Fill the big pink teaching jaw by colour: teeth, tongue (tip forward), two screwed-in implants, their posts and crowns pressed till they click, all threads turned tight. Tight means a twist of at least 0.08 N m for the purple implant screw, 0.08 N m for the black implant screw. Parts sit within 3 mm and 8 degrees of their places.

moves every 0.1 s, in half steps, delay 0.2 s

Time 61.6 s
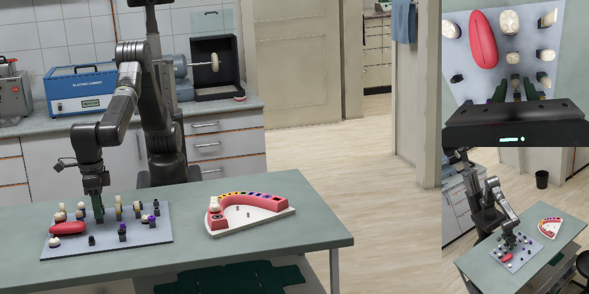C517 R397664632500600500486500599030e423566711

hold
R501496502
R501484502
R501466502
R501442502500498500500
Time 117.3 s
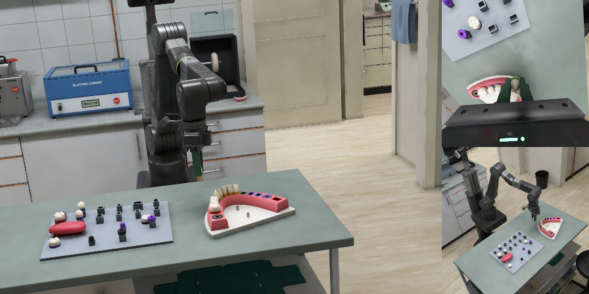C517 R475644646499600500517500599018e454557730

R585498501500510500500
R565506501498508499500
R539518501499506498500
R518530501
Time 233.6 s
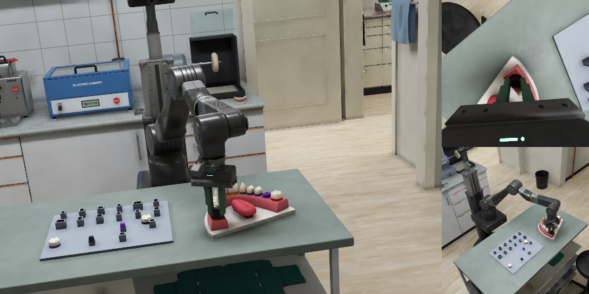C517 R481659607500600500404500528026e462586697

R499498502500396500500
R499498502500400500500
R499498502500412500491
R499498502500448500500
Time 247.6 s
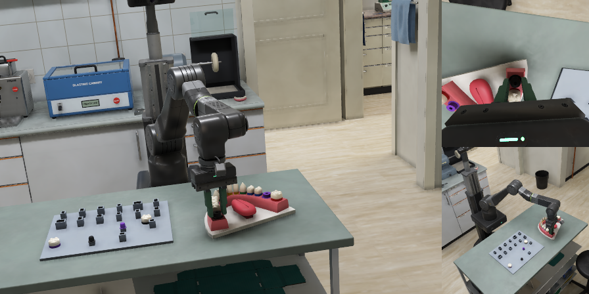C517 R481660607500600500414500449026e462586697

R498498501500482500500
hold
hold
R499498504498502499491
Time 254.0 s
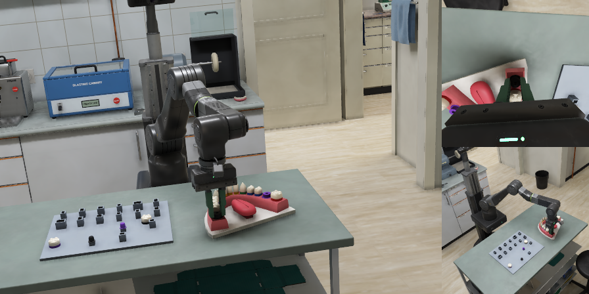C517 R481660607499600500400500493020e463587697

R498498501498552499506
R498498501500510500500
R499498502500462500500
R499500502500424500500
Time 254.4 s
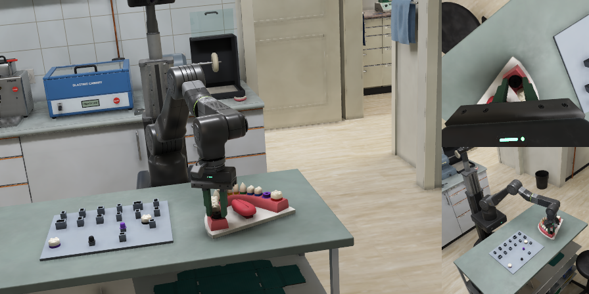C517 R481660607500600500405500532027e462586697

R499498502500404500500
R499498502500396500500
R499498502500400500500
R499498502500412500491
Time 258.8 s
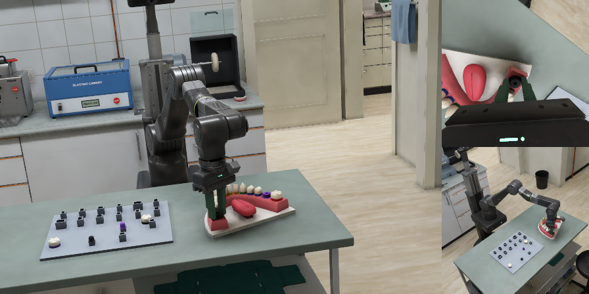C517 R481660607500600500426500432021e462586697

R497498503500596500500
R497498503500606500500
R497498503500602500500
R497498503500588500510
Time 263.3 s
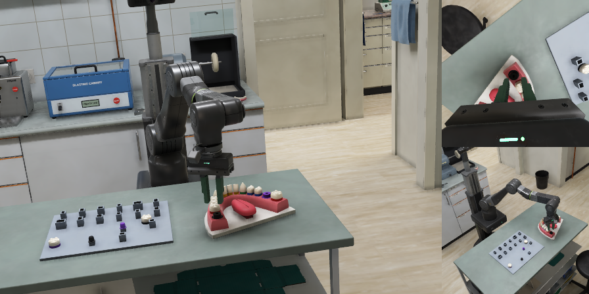C517 R477650608500600500404500528026e459582699

R423496512500462500500
R424498510500462500500
R424498510500462500500
R424500510500462500500
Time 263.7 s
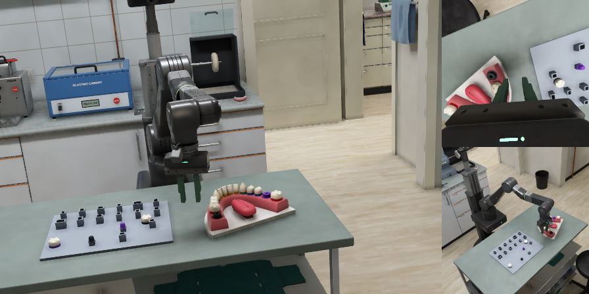C517 R461649609500600500400500502029e451577701

R426498511499462502500
R426498511499462502500
R426498511500462500500
R424500510500462500500
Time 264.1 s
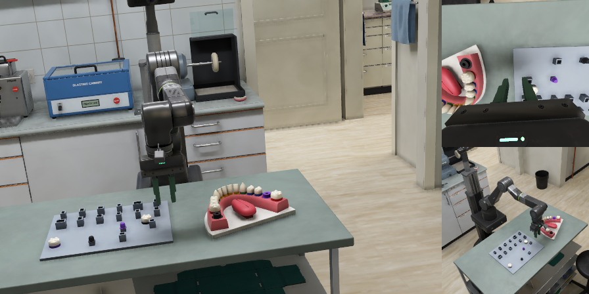C517 R444650611500600500404500473029e443574703

R424504510500462500500
R426510511500464500500
R434522511499464502500
R443532508499464502500
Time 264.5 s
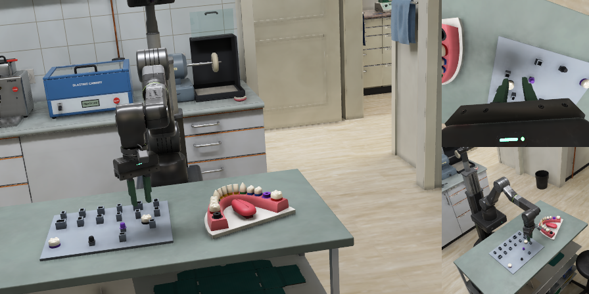C517 R427650613500600500416500446029e435572704

R460536507500470500500
R478536504500478500500
R493528504500488500500
R499518502
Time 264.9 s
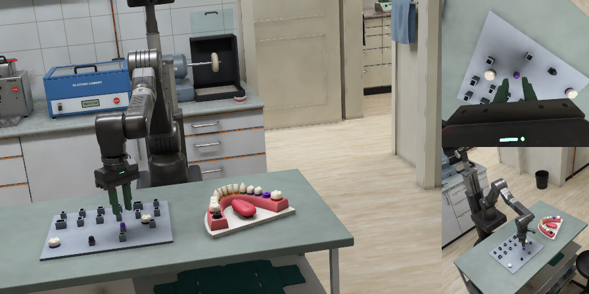C517 R416658615500600500431500428029e431573702

R499508502
R499502502499500502500
hold
hold
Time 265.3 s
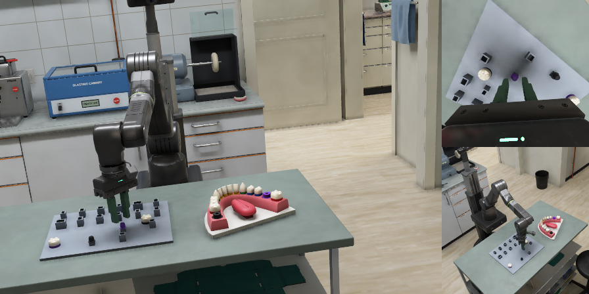C517 R415662615500600500434500425029e431574702

hold
hold
R504498501
hold
hold
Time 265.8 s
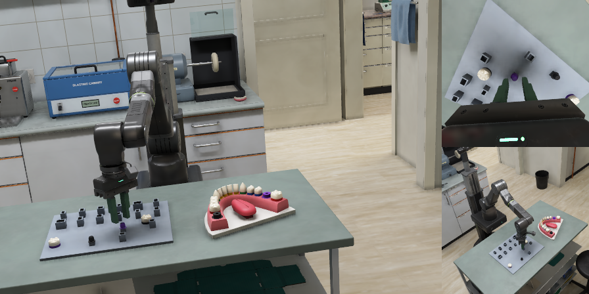C517 R416661615500600500434500425029e431574702

hold
R499504502
R501512502
R501518502
R501518502
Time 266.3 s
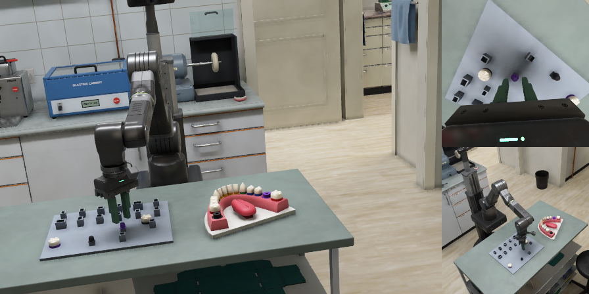C517 R416662615500600500434499425029e431574701

R499514502
R499508502
hold
R501500502
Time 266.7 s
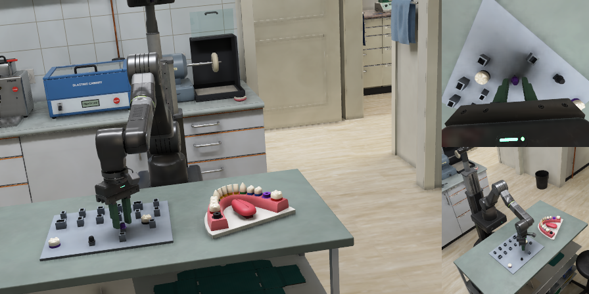C517 R416666615500600500434500425029e431575700

R501498502500500500471
hold
hold
hold
hold
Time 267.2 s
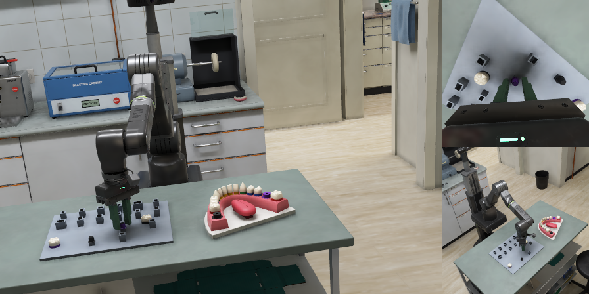C517 R416666615500600500434500425013e431575700

hold
R499496502
R501482502
R503464503
R515442505
R531428507
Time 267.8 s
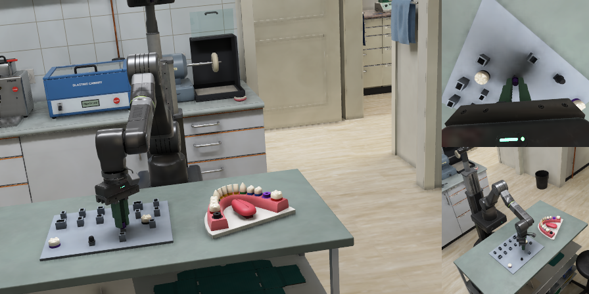C517 R416664615500600500434500425013e432574702

R559436514
R584452519
R600474522
R604488523
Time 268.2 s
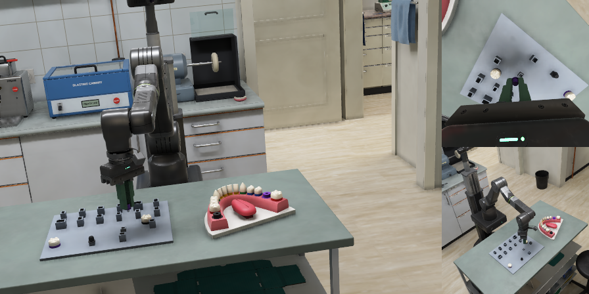C517 R426651617500600500434499425013e437569707

R606496524
R606496524
R604498523
R604498523
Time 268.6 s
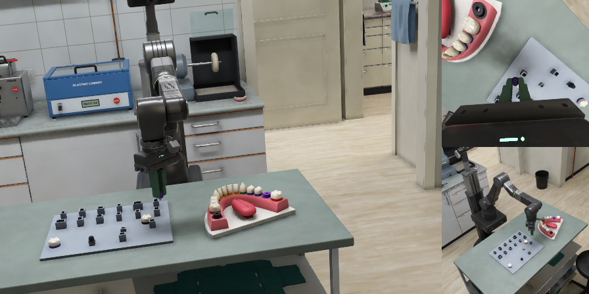C517 R449648621499600500434499425013e446567712

R604498523
R604498523
R604498523
R604498523
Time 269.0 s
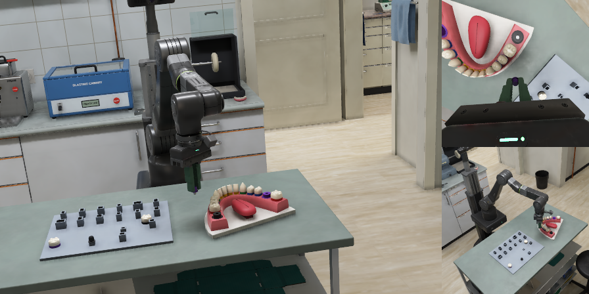C517 R472648626499600500434499425013e456567715

R604498523
R604498523
R597498523
R588496520
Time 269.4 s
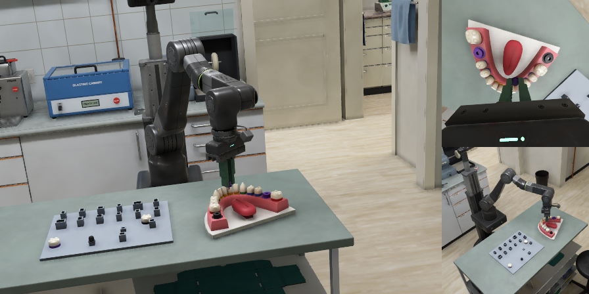C517 R496648631499600500434499425013e467570716

R572498518
R552504514
R527516508
R508530502
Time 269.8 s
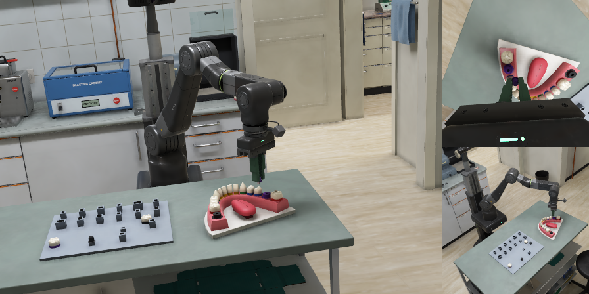C517 R514648635499600500434499425013e475573717

R498530501
R496520501
R498508501
hold
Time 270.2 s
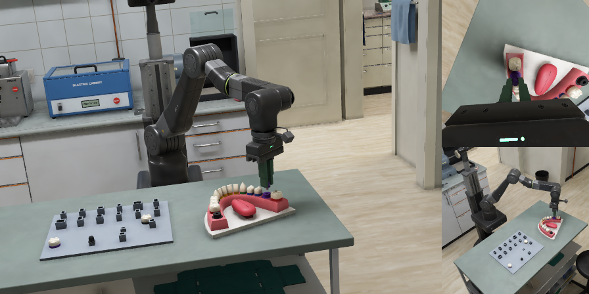C517 R516654635499600500434500425013e476575716

hold
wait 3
R495498503
hold
hold
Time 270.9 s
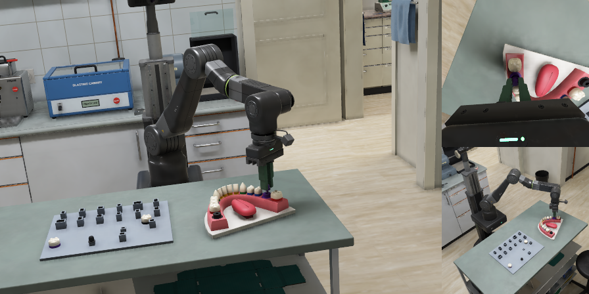C517 R516655635500600500434500425013e476575716

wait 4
R498498501
R498500501
R498504501
R498506501
R498506501
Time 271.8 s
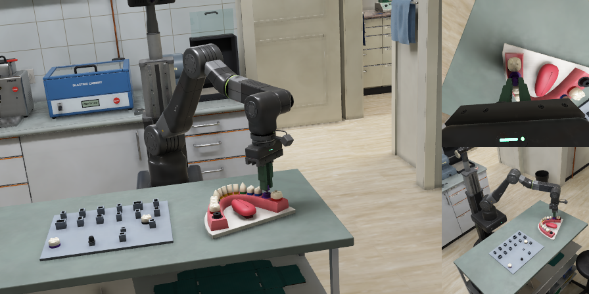C517 R516655635500600500434500425013e476575716

R498506501
R498506501
R498502501
hold
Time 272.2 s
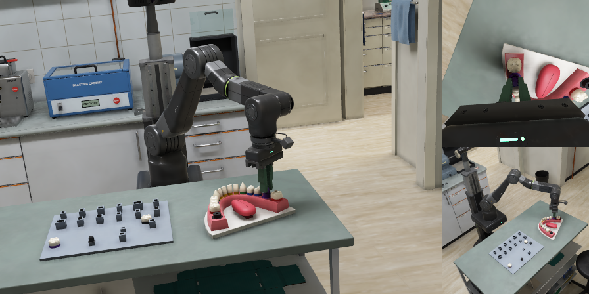C517 R516657635500600500434500425013e476575716

hold
R498498501
R498502501
R498506501
R498508501
R498512501
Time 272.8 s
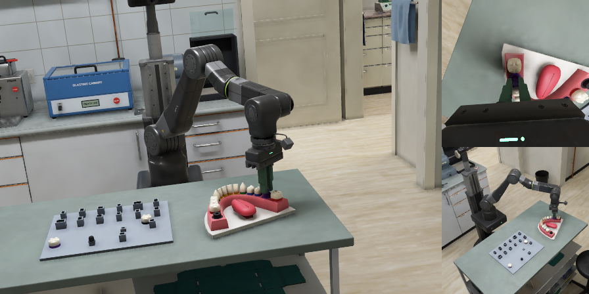C517 R516657635500600500434500425013e476575716

R498516501
R498520501
R498524501
R498528501
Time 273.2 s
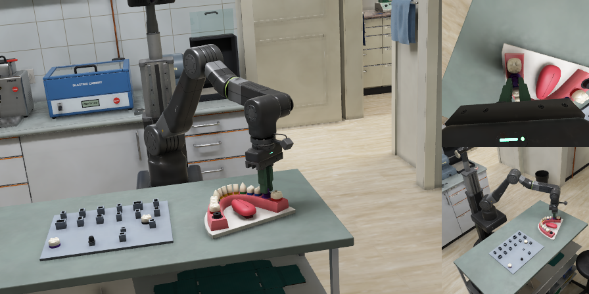C517 R516657635500600499434499425013e476575716

R498532501
R498532501
R498534501
R498538501
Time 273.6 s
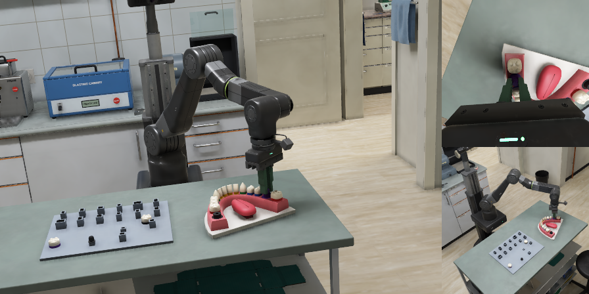C517 R516658635500600499434499425013e476575716

R501500498500500500500
R498500499502500501500
hold
hold
